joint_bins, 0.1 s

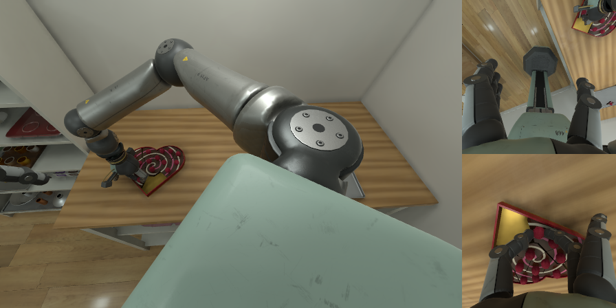R joints 90 25 -113 82 -68 3 131, 573 -164 834, -1 -1 -100, 96 28 -1, 15, tips 0 -17 145, 23 89 140, 0 15 147, -23 89 140. L joints 147 19 -108 111 -72 51 -89, 408 49 1225, 0 0 -100, 0 -100 0, 126, tips 0 76 145, 23 -74 147, 0 -74 147, -23 -74 147. Torso joints 747. Base. Head -60 54. Camera 92 -64 1463, 29 -50 -81, -87 -50 0

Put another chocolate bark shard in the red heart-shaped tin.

128 128 128 127 128 128 128 31 128 126 128 128 128 129 128 130 128 128 128 129 128 128 128 128 128 128 128 255 128 128 128 128 128 128 128 128 128 128 128 128 128 128 128 128 128 128
